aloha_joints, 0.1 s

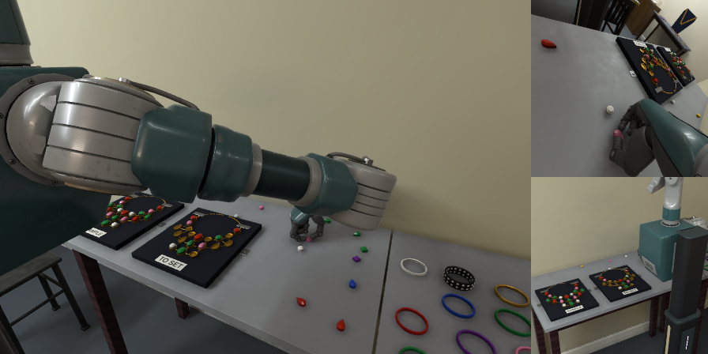R joints 61 42 -77 64 102 -83 -107, 536 -233 3, 8 -12 -99, -54 83 -14, 4, tips 18 32 107, 18 58 108, 7 44 72, -10 40 64, -21 39 58. Torso joints 722. Base. Camera -107 -435 491, 82 43 -39, 45 -89 -3
[1.069, 0.741, -1.336, 1.120, 1.784, -1.441, -1.873, 0.04, 0.018, 0.032, 0.107, 0.018, 0.058, 0.108, 0.007, 0.044, 0.072, -0.010, 0.040, 0.064, -0.021, 0.039, 0.058, 0.722, 0.000, 0.000, 0.000]

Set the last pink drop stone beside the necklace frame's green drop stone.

[1.089, 0.773, -1.331, 1.200, 1.793, -1.445, -1.798, 0.00, 0.018, 0.037, 0.103, 0.020, 0.052, 0.105, 0.007, 0.044, 0.069, -0.010, 0.040, 0.061, -0.020, 0.039, 0.055, 0.722, 0.000, 0.000, 0.000]
